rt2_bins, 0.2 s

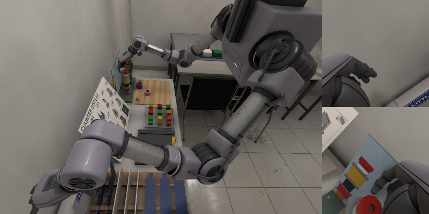R 592 -406 1034, 0 0 -100, 96 26 0, 38, tips 15 9 124, 24 82 125, 5 44 74, -11 40 66, -27 38 59. L 615 441 1146, 0 -2 -100, -100 1 0, 96, tips 15 12 123, 26 -105 124, 5 -106 125, -16 -106 122, -40 -102 103. Base. Camera 397 611 1633, -6 -73 -68, -100 2 7

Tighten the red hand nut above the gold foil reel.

0 129 128 128 129 127 144 189 128 134 128 127 122 128 128 128 128 128 128 128 128 128 128 128 128 128 128 128 128 0 128 128 128 128 128 128 128 128 128 128 128 128 128 128 128 128 128 128
